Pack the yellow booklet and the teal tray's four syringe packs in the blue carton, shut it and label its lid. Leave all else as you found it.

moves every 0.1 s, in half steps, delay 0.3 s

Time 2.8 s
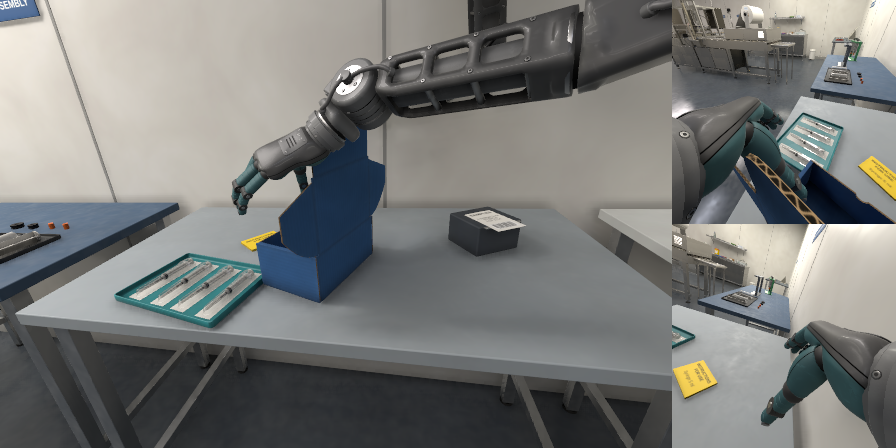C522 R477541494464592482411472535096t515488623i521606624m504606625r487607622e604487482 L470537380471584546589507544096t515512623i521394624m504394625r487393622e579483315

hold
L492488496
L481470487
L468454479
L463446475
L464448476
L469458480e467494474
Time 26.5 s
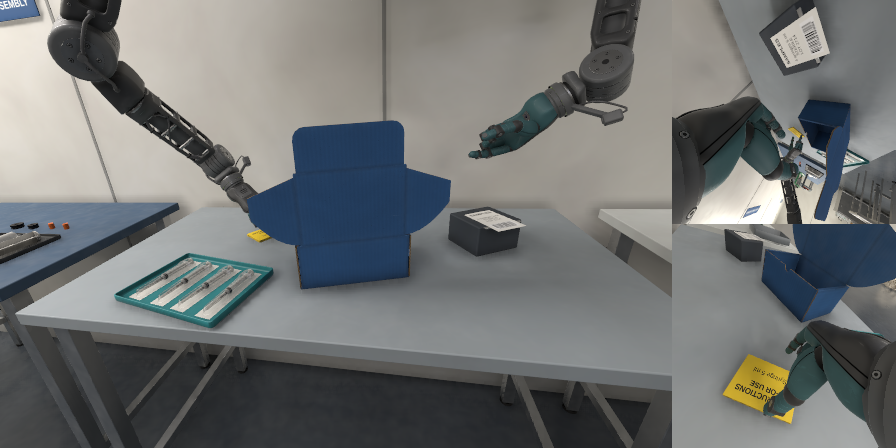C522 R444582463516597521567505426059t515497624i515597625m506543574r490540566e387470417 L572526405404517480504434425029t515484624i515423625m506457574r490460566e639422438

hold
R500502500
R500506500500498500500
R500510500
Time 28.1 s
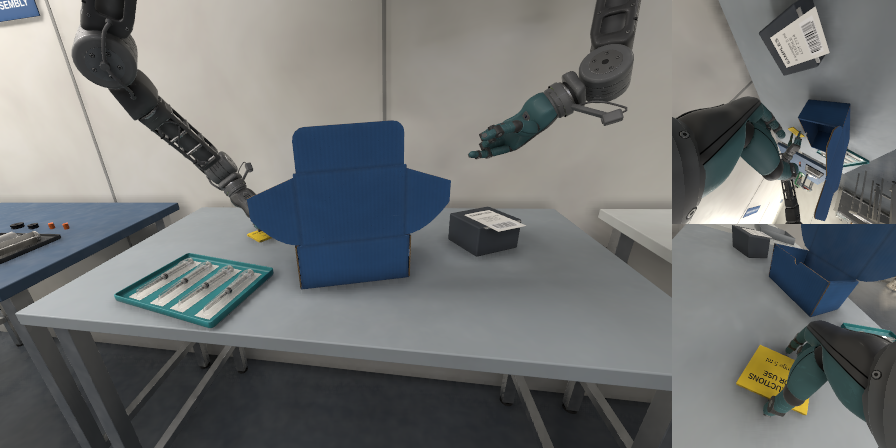C522 R444587464516597521568504427059t515497624i515598625m506543574r490540566e392473419 L572526405404517480504434425029t515484624i515423625m506457574r490460566e639422438

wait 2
Rt500501500i500498500
Rt500505500i500494500
hold
Rt500505500i500494500
Rt500504500i500493500
Rt500504500i500493500
Rt500504500i500493500
Rt500504500i500498501
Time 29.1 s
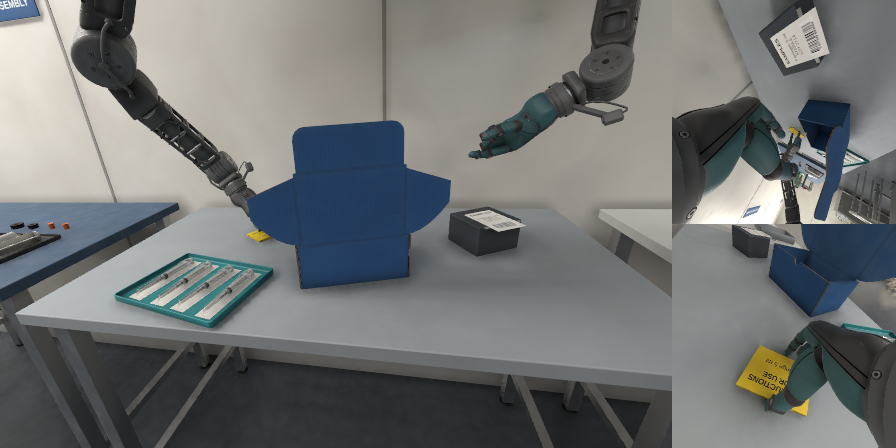C522 R444587464516597521568504427051t515502625i515592625m506543574r490540566e392473419 L572526405404517480504434425029t515484624i515423625m506457574r490460566e639422438

Ri500494501
R498502501t500507500i500491500m500500497r500500498
Ri500490500r500500497
Rm500500497
Rt500507500m500500497r500500497
Rm500500497r500500497
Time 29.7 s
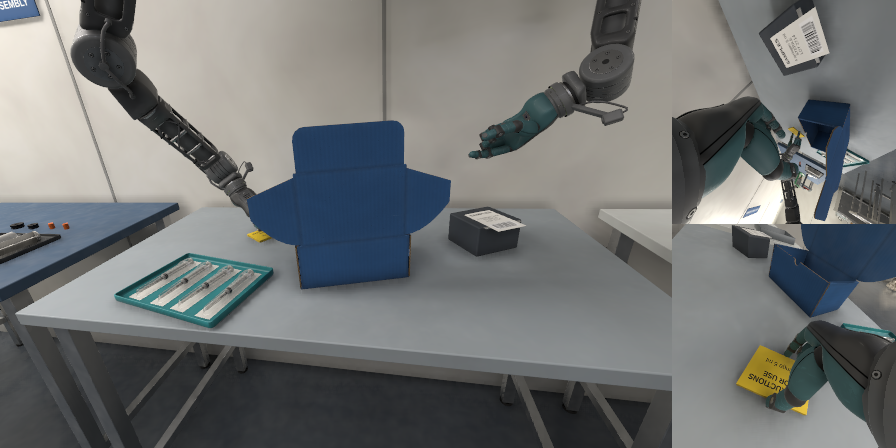C522 R444587464516597521568504427045t515505624i515587625m506543572r490540565e392473419 L572526405404517480504434425029t515484624i515423625m506457574r490460566e639422438

Rm500500497
Rt500507500i501490500m500500497r500501498
Rt500509500i501488500r500501498
R500500500t500511500i501487500m500501497r500501498
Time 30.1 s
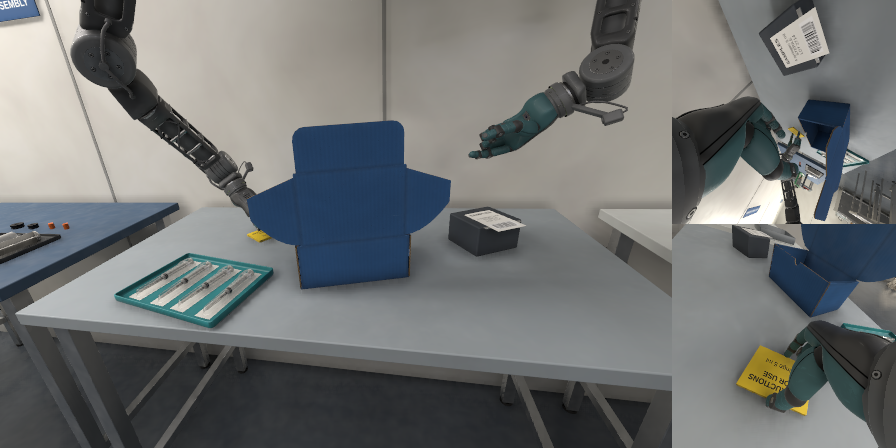C522 R444587464516596521568504427044t516506624i515587625m506543568r490540561e392473419 L572526405404517480504434425029t515484624i515423625m506457574r490460566e639422438

R500492500t500510500r500501497
R500482500m500501497
R505460494500504500500t500507500i500493500r500501498
R511436485500510500500m500500499
R524424471500518500500t501506500i500494500m500500501
